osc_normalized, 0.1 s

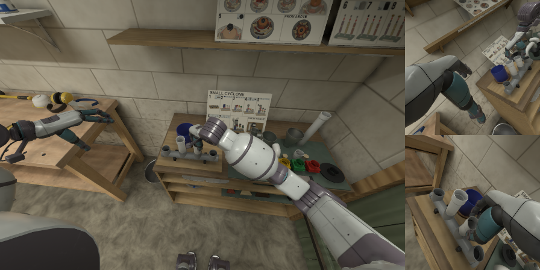R 555 85 170, 3 1 -100, 87 50 3, 38, tips 21 30 153, 31 88 155, 5 87 154. L 444 482 336, 36 -20 -91, -79 45 -41, 119, tips 21 14 152, 30 -130 154, 6 -130 154. Base. Camera 120 8 754, 65 7 -75, 11 -99 0

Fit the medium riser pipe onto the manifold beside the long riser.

[0.000, -0.001, -0.016, 0.000, 0.000, 0.000, 0.61, -0.001, 0.013, -0.007, 0.000, 0.000, 0.000, 0.000, 0.000, 0.000, 0.000, 0.000, 0.000, 0.000, 0.000, 0.000, -1.00, 0.000, 0.000, 0.000, 0.000, 0.000, 0.000, 0.000, 0.000, 0.000, 0.000, 0.000, 0.000]
